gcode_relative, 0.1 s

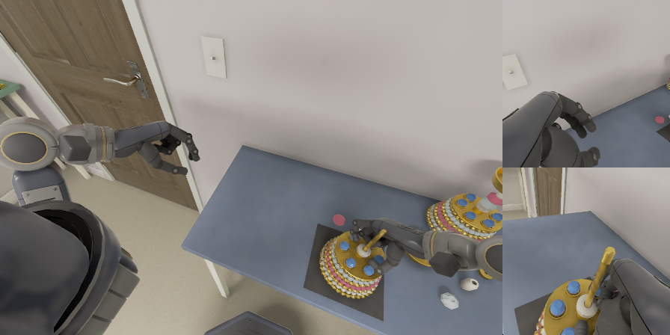R 366 -143 108, -27 33 -91, 77 64 0, 25, tips 16 19 107, 17 75 108, 6 44 72, -10 40 62, -22 40 56. L 342 262 283, 17 -54 -82, -94 17 -30, 19, tips 15 -30 124, 24 -64 125, 6 -64 125, -10 -40 66, -21 -40 59. Base. Camera 104 28 627, 60 23 -76, 36 -93 0

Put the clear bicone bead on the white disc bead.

T1 G91 G1 X0.0 Y0.0 Z0.0 A0.0 B0.0 C0.0 S25.2
T1 M100 (ring) 0.0 -0.1 1.9
T2 G91 G1 X0.0 Y0.0 Z0.0 A0.0 B0.0 C0.0 S19.5
